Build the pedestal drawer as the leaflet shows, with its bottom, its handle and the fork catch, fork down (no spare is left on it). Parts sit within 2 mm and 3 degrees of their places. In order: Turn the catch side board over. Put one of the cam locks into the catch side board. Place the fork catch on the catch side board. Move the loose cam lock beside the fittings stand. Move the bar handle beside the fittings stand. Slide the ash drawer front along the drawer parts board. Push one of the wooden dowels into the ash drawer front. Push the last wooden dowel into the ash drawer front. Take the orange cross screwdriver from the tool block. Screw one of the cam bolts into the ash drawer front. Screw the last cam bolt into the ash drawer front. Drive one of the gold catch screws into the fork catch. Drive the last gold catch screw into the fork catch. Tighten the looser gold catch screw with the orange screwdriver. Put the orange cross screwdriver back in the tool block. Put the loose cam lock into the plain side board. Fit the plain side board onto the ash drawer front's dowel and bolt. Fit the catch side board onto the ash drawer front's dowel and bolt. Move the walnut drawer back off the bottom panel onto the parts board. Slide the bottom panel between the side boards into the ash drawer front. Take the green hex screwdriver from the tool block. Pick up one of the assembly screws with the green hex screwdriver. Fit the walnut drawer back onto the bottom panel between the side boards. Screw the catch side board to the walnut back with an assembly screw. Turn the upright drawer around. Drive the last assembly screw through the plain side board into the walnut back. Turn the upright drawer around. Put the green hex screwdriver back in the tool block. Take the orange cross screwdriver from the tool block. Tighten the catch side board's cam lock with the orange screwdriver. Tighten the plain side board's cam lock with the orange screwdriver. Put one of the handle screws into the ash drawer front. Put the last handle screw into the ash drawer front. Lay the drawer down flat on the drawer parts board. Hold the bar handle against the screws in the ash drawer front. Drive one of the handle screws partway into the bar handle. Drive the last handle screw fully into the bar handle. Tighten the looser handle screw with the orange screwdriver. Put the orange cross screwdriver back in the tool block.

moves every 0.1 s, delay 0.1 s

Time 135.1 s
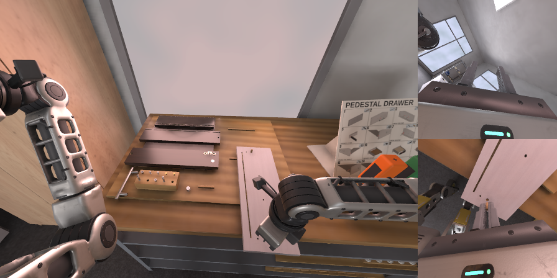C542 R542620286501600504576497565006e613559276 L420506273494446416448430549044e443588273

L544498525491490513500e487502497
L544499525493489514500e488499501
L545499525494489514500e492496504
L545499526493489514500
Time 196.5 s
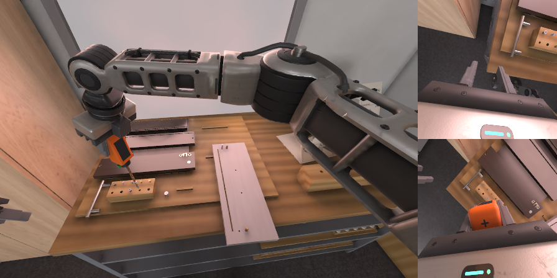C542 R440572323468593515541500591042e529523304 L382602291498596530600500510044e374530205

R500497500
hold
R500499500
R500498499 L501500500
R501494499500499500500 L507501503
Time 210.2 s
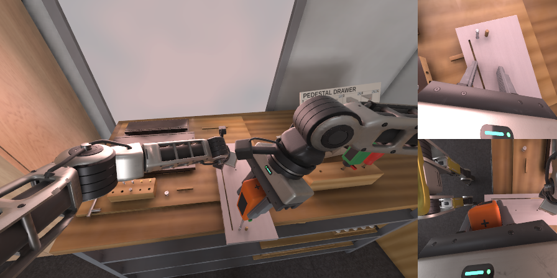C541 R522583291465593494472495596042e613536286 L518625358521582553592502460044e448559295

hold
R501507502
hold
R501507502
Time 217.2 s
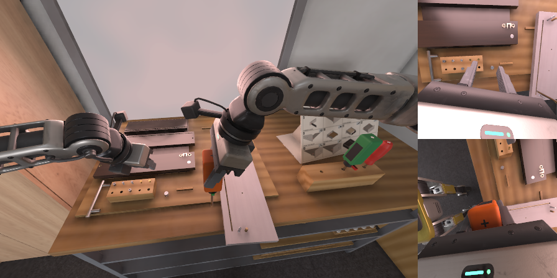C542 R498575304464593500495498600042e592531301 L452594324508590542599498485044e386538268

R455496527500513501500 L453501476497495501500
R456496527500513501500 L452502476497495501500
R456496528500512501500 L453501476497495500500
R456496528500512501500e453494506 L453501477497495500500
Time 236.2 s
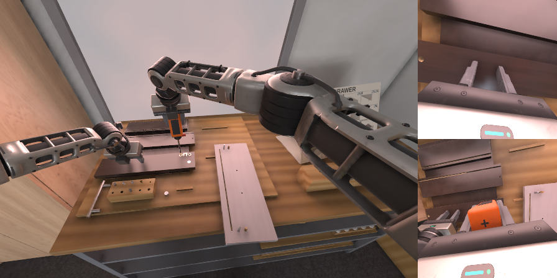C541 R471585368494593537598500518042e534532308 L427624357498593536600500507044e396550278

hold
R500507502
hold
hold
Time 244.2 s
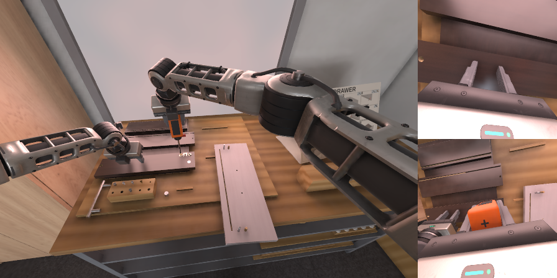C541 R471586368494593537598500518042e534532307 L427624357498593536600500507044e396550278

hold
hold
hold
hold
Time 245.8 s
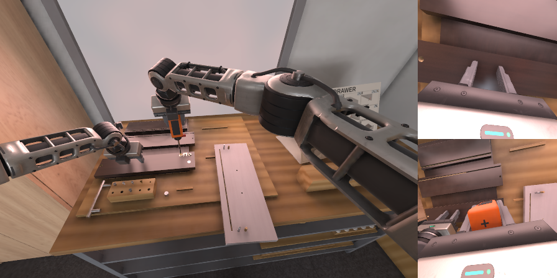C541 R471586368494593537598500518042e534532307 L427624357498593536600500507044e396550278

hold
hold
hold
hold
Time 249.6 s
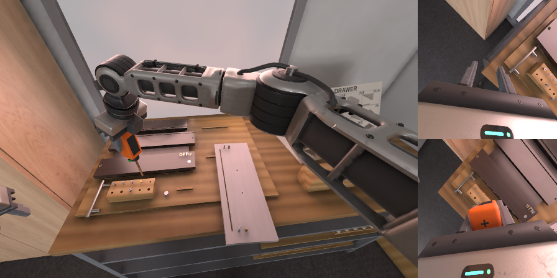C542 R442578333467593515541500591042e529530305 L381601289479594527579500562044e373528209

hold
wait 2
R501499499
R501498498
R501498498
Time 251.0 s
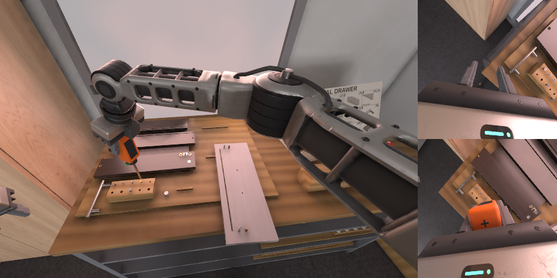C542 R440581331467593515541500591042e528531304 L381601290479594527579500562044e373528209

R499505499
R500503500
R501502500
R501502500
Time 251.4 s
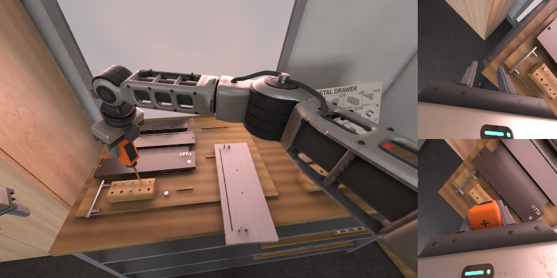C542 R439583331467593514541501591042e527532304 L381601290479594527579500562044e373528209

R501503500
R501504500 L500500500
hold
L500500500
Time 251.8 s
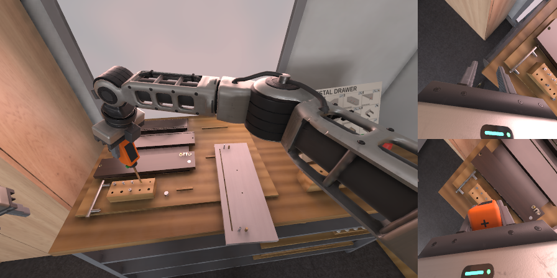C542 R440583331466593515541501591042e528533304 L381601290479594527579500562044e373528209

hold
R500501500
R500498500
R499494500
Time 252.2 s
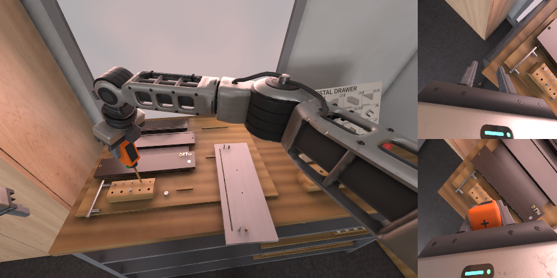C542 R440583331467593514541501591042e528533304 L381601289479594527579500562044e373528209

R499488500
R499484500
R500486500
R500491500
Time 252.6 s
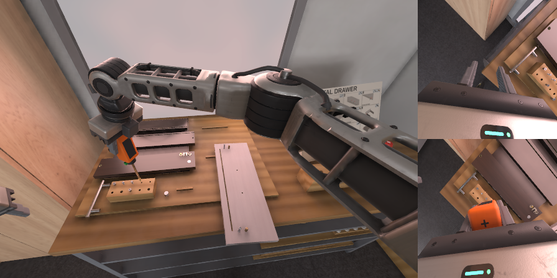C542 R439578331467593515541500591042e527531304 L381601289479594527579500562044e373528209

R500495500
hold
hold
hold
R502493501 L500500502500499497500
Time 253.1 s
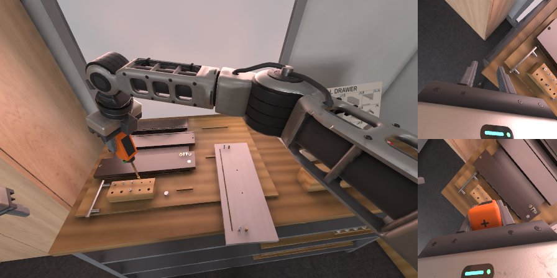C542 R439577331467593514541501591042e527530304 L381601289479594527579500562044e373528209

R504487503e503490501 L500500505500497494500
R513484511500501500500 L500500508501495490500e499504503
R523486520500503500500 L501501511501494486500
R532492528500504500500 L501500513501493484500
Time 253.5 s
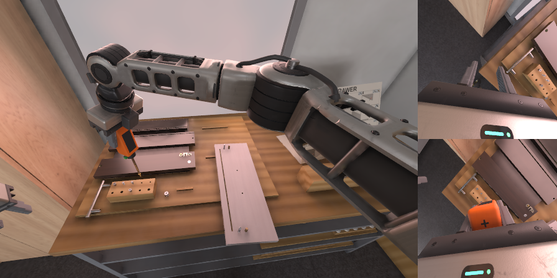C542 R443572334467593515543500591042e532526306 L381602292489596527574490566044e373529210

R537497533500504500500 L501499514501492484500
R540501535500505500500 L501499514502492484500
R540501536501505500500e527500506 L501499513502492484500
R540501536501505500500e523499505 L501499513502492483500
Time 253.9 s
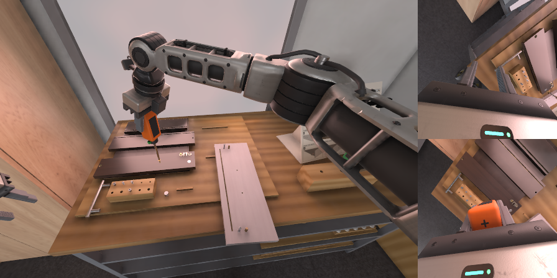C542 R460571349468593517549501587042e544527309 L382601298509595529561472574044e372530213

R540501535500505500500e521501503 L501499514501492483500
R537502532500505500500e518503502 L500499514501492484500
R532503528500504500500e512503502 L500498514501492484500
R522509519e506504502 L500498514500491484500
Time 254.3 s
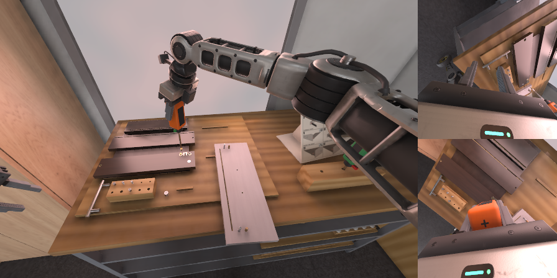C542 R475572362469593520554500584042e550528310 L382601303527591532545459579044e372531217

R511514510500501500500 L501499513500490485500
R504512504 L500499513500489485500
R501508500 L499498513499489484500
L499498514499490484500
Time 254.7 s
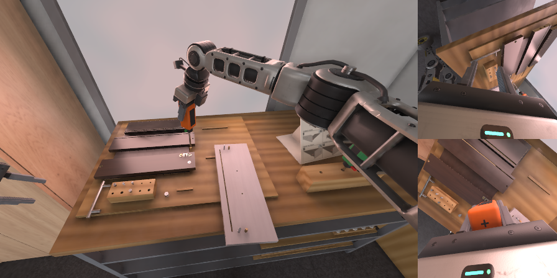C542 R481578368469593520556501583042e553532310 L382601310542582537522451584044e372533222

R500500500 L499498514500490485500
L500498514500490485500
L500497514499490485500
L499497514499489485500
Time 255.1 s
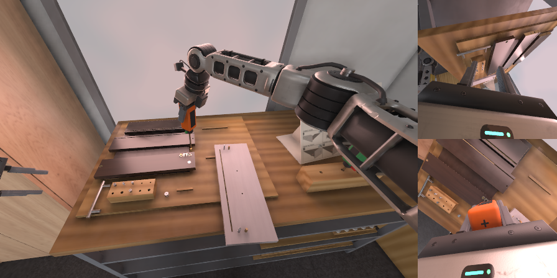C542 R481579368470593520556500583042e553532310 L382600316555571544496449586044e372535227

L498497514499489485500
L498498514499489485500
L498498515498489486500
L498498514498489486500
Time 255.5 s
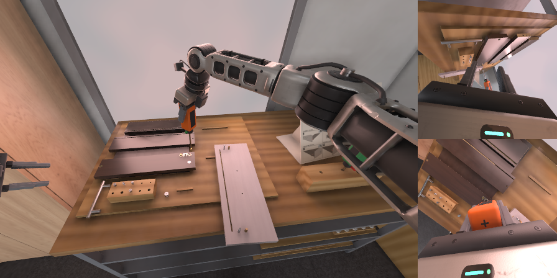C542 R481579368470593520556500583042e553532310 L381599322562558553471455584044e372538232

L498497514497489486500
L498498513497489486500
L497498513497488486500
L497498514497488486500
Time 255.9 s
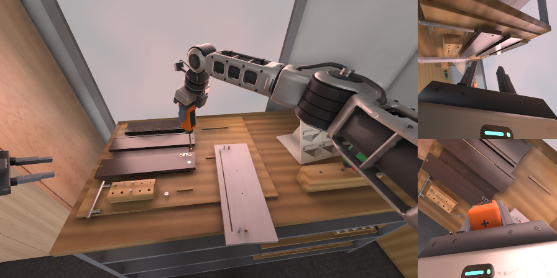C542 R481579368470593520556500583042e552532310 L380598329563546562446469578044e373542237

L497498514497489486500
L497498514497489486500
L496498514497488486500
L497498514496489486500
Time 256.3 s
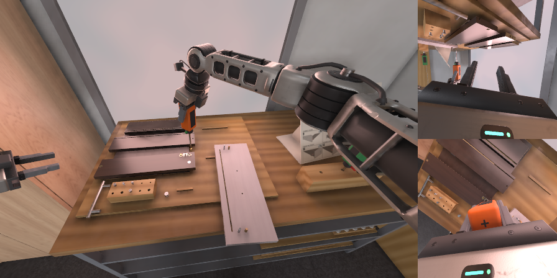C542 R481579368470593520556500583042e553532310 L379597335561537570430484569044e374544239

L496498514496489486500
L496498513495489486500
L497499513495489486500
L498499512495488487500e499500503
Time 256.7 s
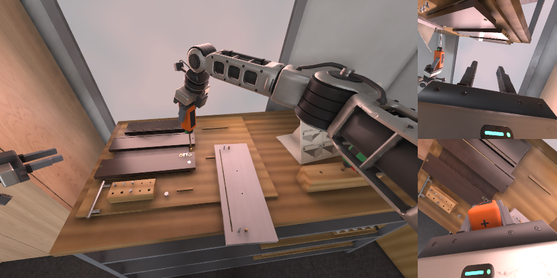C542 R481579368470593520556500583042e553532310 L377597342555528579417508555044e375547242

L500500510495488487500e498498502
L503501508494489486500e499500498
L507502505494489486500e499498493
L509503503494489487500
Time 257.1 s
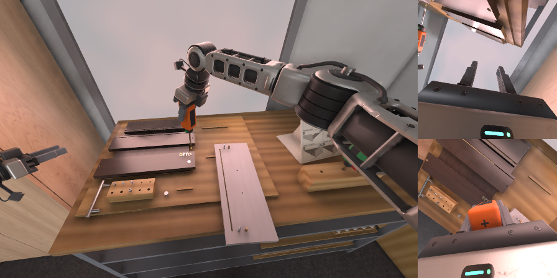C542 R481578368470593520556500583042e552532310 L378596346546524585413531538044e375545241

L510503503493490487500
L510503503493490487500
L510503503493489487500
L511503503493490487500
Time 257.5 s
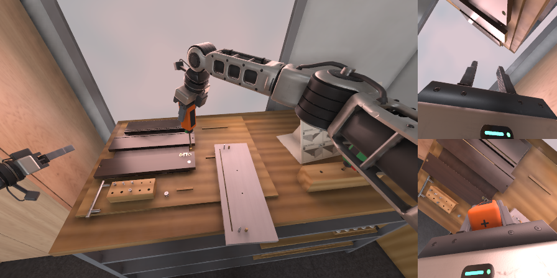C542 R481579368470593520556500583042e552532310 L382598348536525590416551520044e374545238

L511504503493490486500
L510504503492490486500
L511504502492491487500
L511503502492491487500
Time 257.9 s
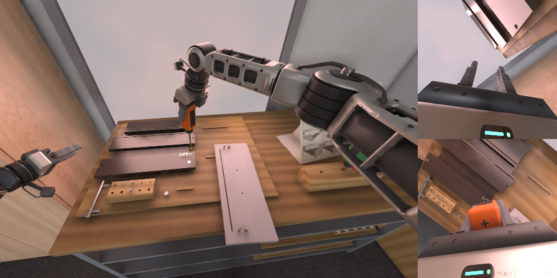C542 R481579368470593520556500583042e552532310 L386599349529529591426567502044e374545238

L511504502492490487500
L511504502492490487500
L511505502492491487500
L510504502493492488500
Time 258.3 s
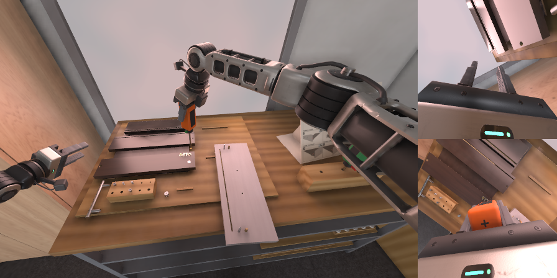C542 R481579368470593520556500583042e552532310 L391601350522535591442580483044e374547237

L509503502494493490500
L508503501494494491500
L508503501493493489500
L509503502492492487500
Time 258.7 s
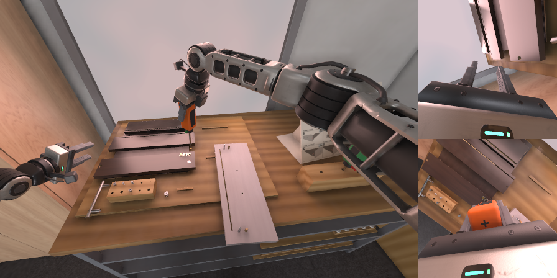C542 R481579368470593520556500583042e552532310 L396603351518542589461586467044e376556235

L511505502490492487500e507518501
L512504502490492487500e506515504
L512504502490492487500
L512503502490493487500
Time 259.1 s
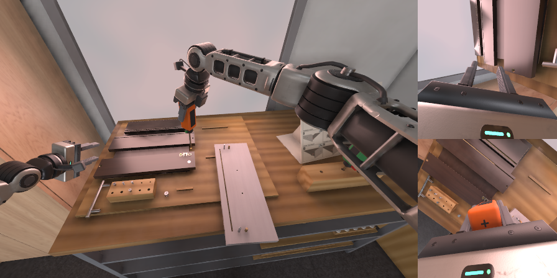C542 R481578368470593520556500583042e552532310 L400605351516550585481586453044e378561235

L513504501490493486500
L512504501491492486500
L513505501490492486500
L513505501490493487500
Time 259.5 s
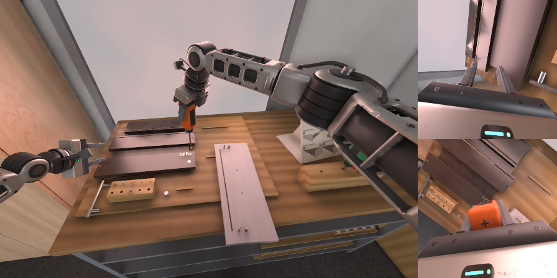C542 R481578368470593520556500583042e552532310 L406607352519560578507578438044e381564240

L513504502490493487500
L513504502490493486500
L513504501490494486500
L513504501490495486500
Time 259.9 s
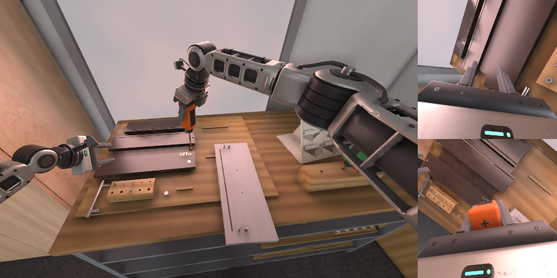C542 R481578368470593520556500583042e552532310 L412609353524567570530564429044e384567244

L513504500489495486500
L514503501489495486500
L515503501489496485500
L514504501489496485500
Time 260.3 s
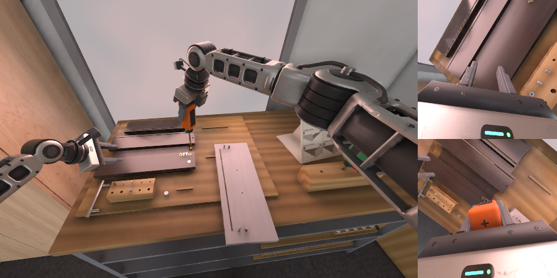C542 R481578368470593520556500583042e552532310 L417610353533571562545546423044e386568248

L514504500489496486500
L514503501490496486500
L514503501490495486500
L514506501490495487500
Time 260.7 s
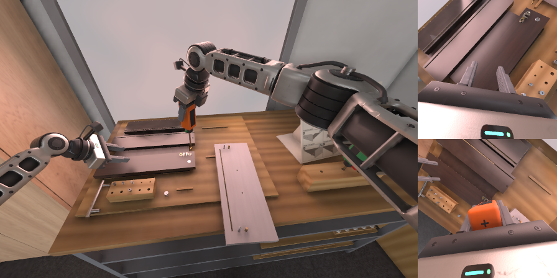C542 R481578368470593520556500583042e552532310 L424612354547572551559518421044e390571254

L510513501492497489500
L507521500495498493500
L504524500497499497500
L501521500
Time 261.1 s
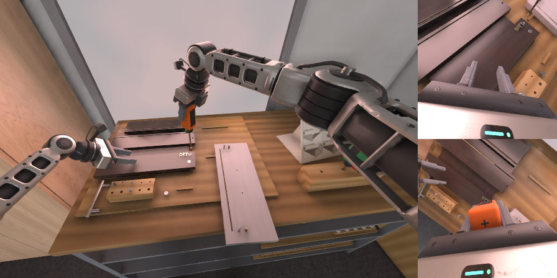C542 R481578368470593520556500583042e552532310 L428618354555570546564501423044e394574256

L499513500500500500500
hold
hold
hold
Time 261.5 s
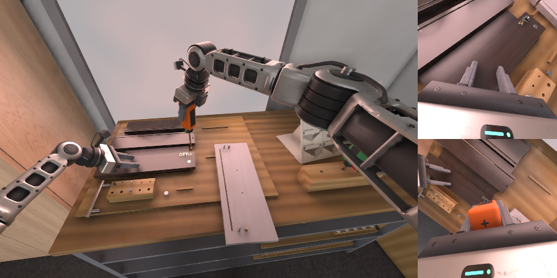C542 R481578368469593520556500583042e552532310 L428623354555569546564500423044e396576257

L500507499
L500512499
L499515498
L499516497
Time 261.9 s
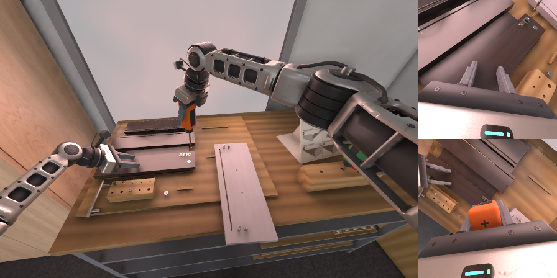C542 R481578368469593520556500583042e552532310 L428623355556568547564501423044e396576258

L499517496
R499500501
hold
hold
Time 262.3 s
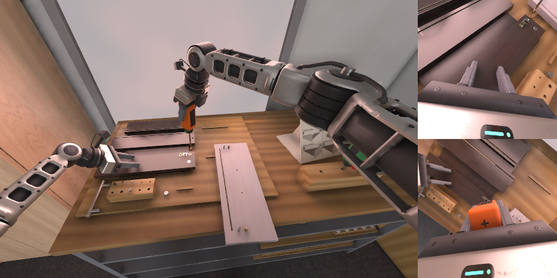C542 R481578368469593520556500583042e552532310 L428623356556567548564501423044e397577258

hold
hold
R499500502
R498500503
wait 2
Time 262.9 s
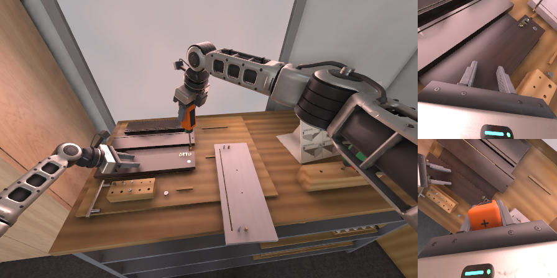C542 R481578368469593520556500583042e551532310 L428623356557567548564501423044e397577258

hold
R498502501
R497504501
R496507500500500499500
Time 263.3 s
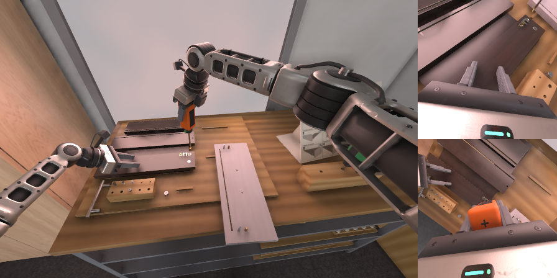C542 R480579368469593520556500583042e551532310 L428623355557567548564501423044e397577258

R495508500
R495509500
R497508500
R499506501
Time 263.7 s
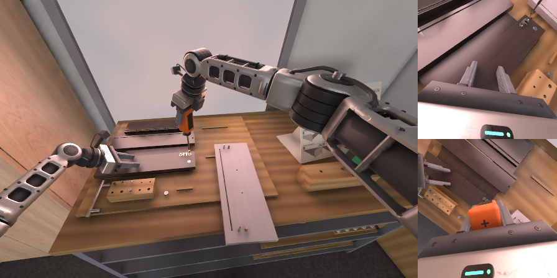C542 R479582368470593521556500583042e550533310 L428623355557567548564501423044e397577258

R499505501
R499504502500502500500
R499503502500504500500
R500502502500507500500
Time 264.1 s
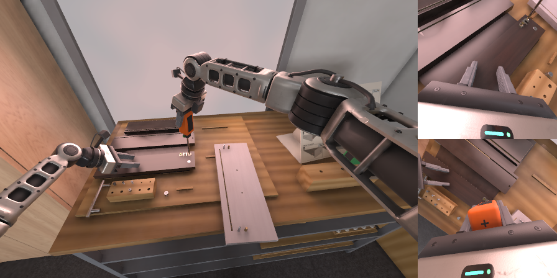C542 R478584368470593521558500582042e550535310 L428623355556567548564501423044e397577258

R501503502500510500500e501497501
R501503502500513499500
R500503502499514499500
R500502502499514500500
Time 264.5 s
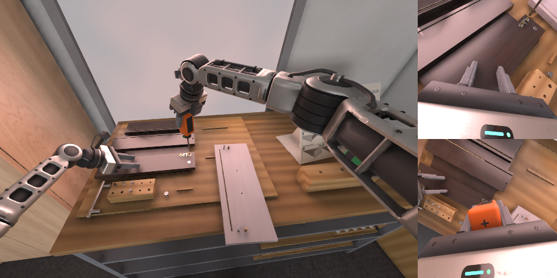C541 R479585368475593527570499571042e550534310 L428624356556567548564501423044e397577258

R500503502499514500500
R500503502500514500500
R499502502500514500500
R499502502500514501500e495496500 Le501502500
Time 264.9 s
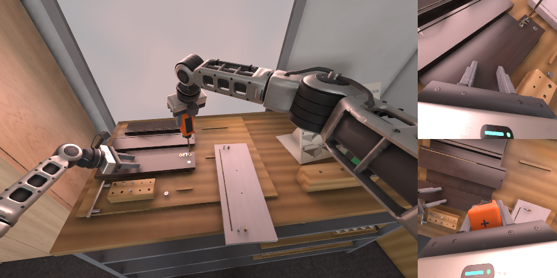C541 R480584369482593532586499552042e548533310 L428624356556567548564501423044e397577258

R500502503499514501500
R500503502499514500500
R500503502500514500500
R500503502500513500500
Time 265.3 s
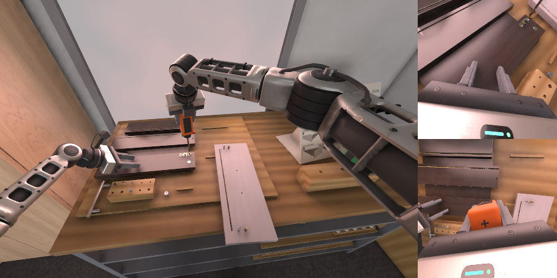C542 R480584369488593534594500535042e546532310 L428624356556567548564501423044e397577258

R501503502500512500500
R500503502499510500500
R500503502499506500500
hold
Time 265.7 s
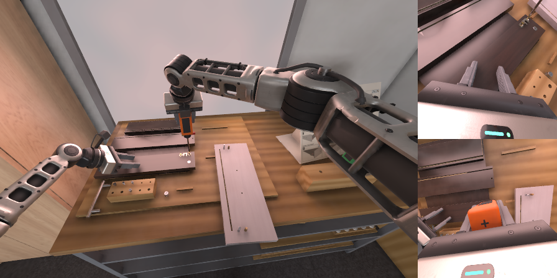C541 R480584369493593536598500519042e544531310 L428624356556567548564501423044e397577258

R499503501500501499500
hold
hold
hold
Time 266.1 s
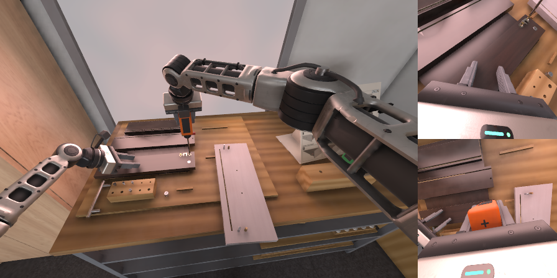C541 R480584369495593537599499517042e543531310 L428624356556567548564501423044e397577258

hold
R499502502499499501500
R499501502499498501500
R498500502500494500500
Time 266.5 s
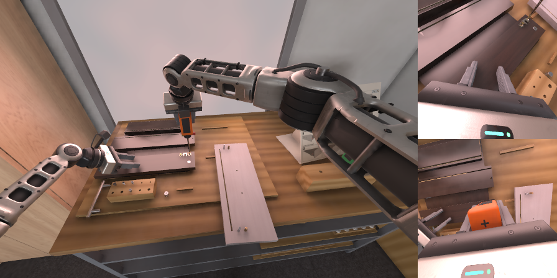C542 R481584369494593536598500517042e543531310 L428624356556567548564501423044e397577258

R498499501500490500500
R498499501500487500500
R498499502500484500500
R497499501500482500500e507498501 Le501502500
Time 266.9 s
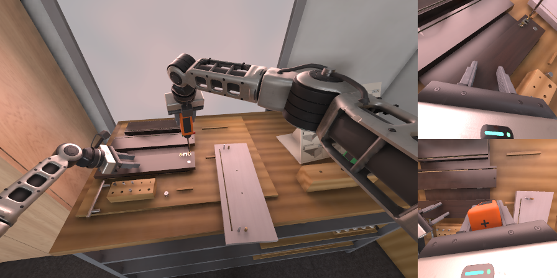C542 R480584369488593535594499533042e546532310 L428623356556567548564501423044e397577258

R497499500500482500500
R498499501500482500500
R498501501499482500500
R498501501500483500500
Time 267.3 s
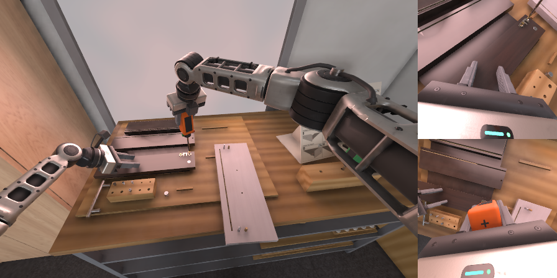C542 R479583369479593530581500558042e549532310 L428623356556567548564501423044e396576258

R498500500500483500500
R498500500500483500500
R498501500500485500500
R499502500500489499500
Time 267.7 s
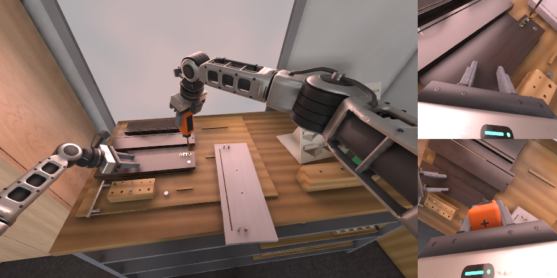C542 R479583368472593524564500577042e550534310 L428623356556567548564501423044e396576258

R499502501499493499500
R498502501500498500500
R499502501500503500500
R500502502500508500500
